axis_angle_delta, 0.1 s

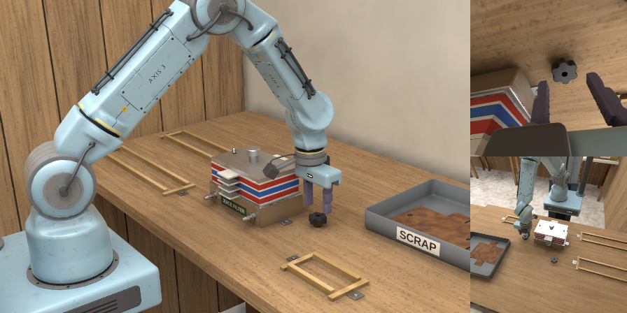R 564 -83 52, 0 -1 -100, -1 -100 1, 47. Base. Camera -273 -1059 634, 52 78 -35, 82 -57 -5

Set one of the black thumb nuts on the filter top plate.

position: 0.0 -0.1 -0.7
